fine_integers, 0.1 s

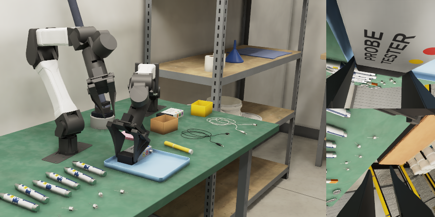R 270 -368 190, 53 -34 -78, 76 61 25, 26. L 284 -284 26, -5 -63 -77, 100 -6 -1, 67. Camera 983 -1456 582, -42 86 -28, 89 45 3
26989,-36783,19018,11586,21813,-697,2638,28356,-28450,2562,18891,17775,-6886,6668

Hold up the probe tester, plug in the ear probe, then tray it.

27008,-36782,19010,11584,21809,-694,2638,28353,-28441,2528,18891,17775,-6886,6672
